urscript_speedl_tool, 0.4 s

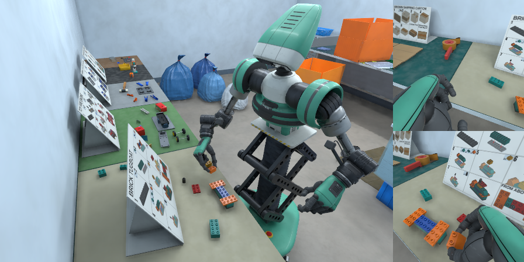R 65 683 825, 42 79 -45, -77 5 -64, 14, tips 15 26 124, 15 66 125, 7 44 64, -10 42 57, -22 41 52. L 336 599 552, -51 80 31, 53 1 85, 30, tips 16 -16 107, 16 -78 107, 6 -43 74, -10 -40 66, -22 -39 59. Base. Camera 754, 0 51 86, 100 0 0

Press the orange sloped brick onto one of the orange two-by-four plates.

speedl(in_tool([0.186, 0.017, -0.009, -0.05, -0.13, 0.46]), a=5) # right
rq_move(254) # right
set_thumb([0.000, 0.000, 0.000]) # right
set_index([0.000, 0.000, 0.000]) # right
set_middle([0.000, 0.004, -0.002]) # right
set_ring([0.000, 0.000, 0.000]) # right
set_little([0.000, 0.000, 0.000]) # right
speedl(in_tool([0.000, 0.000, 0.000, 0.00, 0.00, 0.00]), a=5) # left
rq_move(176) # left
set_thumb([0.000, 0.000, 0.000]) # left
set_index([0.000, 0.000, 0.000]) # left
set_middle([0.000, 0.000, 0.000]) # left
set_ring([0.000, 0.000, 0.000]) # left
set_little([0.000, 0.000, 0.000]) # left
set_base([0.000, 0.000, 0.000])
